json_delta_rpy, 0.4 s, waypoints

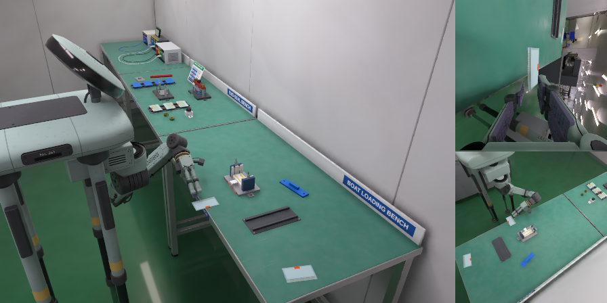R 463 -39 26, -11 -88 -47, -6 -46 89, 25. Base. Camera -41 -1114 870, 45 75 -49, 86 -51 1

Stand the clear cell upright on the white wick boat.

{"arm": {"position": {"x": -6.6, "y": -31.1, "z": -20.1}, "rotation": {"roll": 0.4, "pitch": 0.3, "yaw": 0.0}}}
